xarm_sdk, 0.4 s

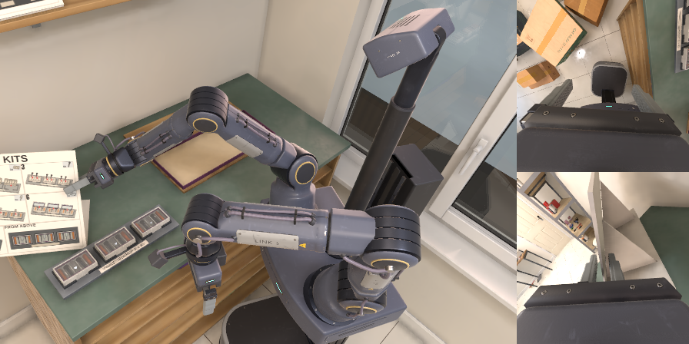R 680 -356 170, 92 9 -37, -12 -86 -50, 20. L 429 118 318, 0 0 -100, 0 -100 0, 110. Base. Camera 574 553 1135, -33 -62 -71, -93 34 13
right.set_servo_cartesian([679.9, -356.1, 169.8, -126.9, -51.7, -53.9])
right.set_gripper_position(158)
left.set_servo_cartesian([429.5, 118.1, 318.4, -180.0, 0.1, 0.0])
left.set_gripper_position(850)
base.move(0.0, 0.0, 0.0)

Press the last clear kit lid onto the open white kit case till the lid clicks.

right.set_servo_cartesian([683.4, -356.1, 168.0, -126.3, -51.7, -54.4])
left.set_servo_cartesian([429.3, 118.2, 318.4, -180.0, 0.1, 0.0])
